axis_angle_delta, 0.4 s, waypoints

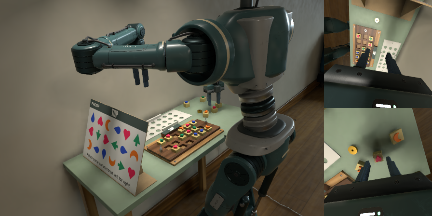R 389 -344 60, 0 0 -100, -39 -92 0, 46. L 411 148 321, 0 1 -100, 100 -2 0, 46. Base. Camera -374 764 628, 68 -62 -40, -70 -71 -9

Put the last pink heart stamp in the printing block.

right position: -0.1 -0.1 -1.8; gripper: 4.2
base: 0.0 0.0 0.0
